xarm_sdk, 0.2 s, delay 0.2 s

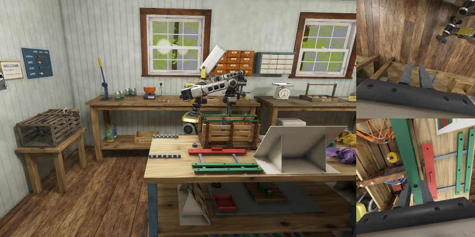R 304 -464 1070, 0 -1 -100, 34 -94 1, 25. L 360 430 1092, 0 0 -100, -94 -33 0, 19. Base. Camera 355 -1764 1403, -29 92 -28, 95 30 1
right.set_servo_cartesian([303.7, -463.6, 1070.3, 179.6, 0.1, 19.9])
right.set_gripper_position(195)
left.set_servo_cartesian([359.9, 430.0, 1092.2, 179.9, 0.1, -70.6])
left.set_gripper_position(146)
base.move(0.0, 0.0, 0.0)

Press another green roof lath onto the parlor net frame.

right.set_servo_cartesian([311.1, -424.9, 1052.7, 180.1, 0.1, 20.0])
right.set_gripper_position(2)
